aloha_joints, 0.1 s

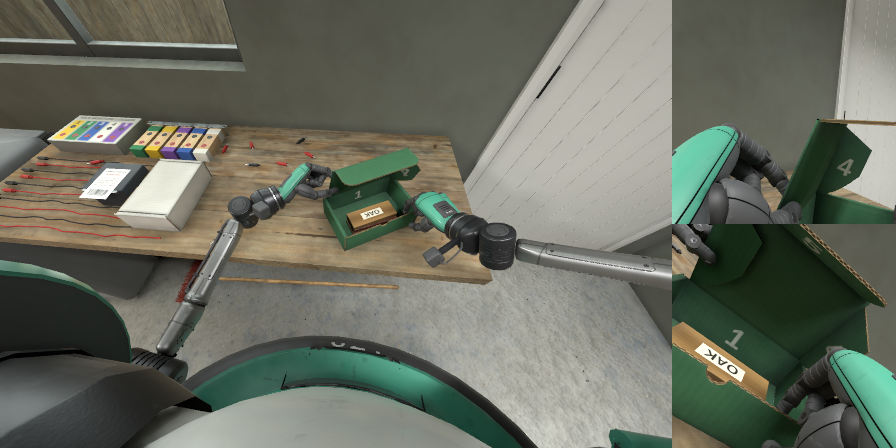R joints 80 65 -116 121 161 30 -81, 454 -127 61, 36 22 -91, 78 46 42, 13, tips 15 27 124, 15 66 126, 6 43 74, -10 40 65, -21 39 59. L joints -1 15 -5 102 99 -41 -39, 481 69 120, 22 -88 -43, -79 10 -60, 0, tips 16 -39 122, 16 -59 124, 6 -45 63, -10 -43 56, -22 -42 51. Torso joints 332. Base. Head 8 53. Camera 92 10 527, 56 8 -82, 14 -99 -1
[-0.010, 0.268, -0.092, 1.773, 1.729, -0.724, -0.673, 0.00, 0.016, -0.039, 0.122, 0.016, -0.059, 0.124, 0.006, -0.045, 0.063, -0.010, -0.043, 0.056, -0.022, -0.042, 0.051, 1.394, 1.135, -2.027, 2.120, 2.817, 0.523, -1.420, 0.13, 0.015, 0.027, 0.124, 0.015, 0.066, 0.126, 0.006, 0.043, 0.074, -0.010, 0.040, 0.065, -0.021, 0.039, 0.059, 0.332, 0.000, 0.000, 0.000, 0.138, 0.925]

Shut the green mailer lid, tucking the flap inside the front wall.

[-0.011, 0.271, -0.094, 1.770, 1.725, -0.727, -0.674, 0.00, 0.011, -0.043, 0.121, 0.018, -0.044, 0.118, 0.006, -0.045, 0.063, -0.010, -0.043, 0.056, -0.022, -0.042, 0.052, 1.395, 1.135, -2.027, 2.121, 2.818, 0.523, -1.421, 0.08, 0.015, 0.029, 0.125, 0.015, 0.060, 0.126, 0.006, 0.043, 0.074, -0.010, 0.040, 0.066, -0.021, 0.039, 0.059, 0.332, 0.000, 0.000, 0.000, 0.138, 0.925]
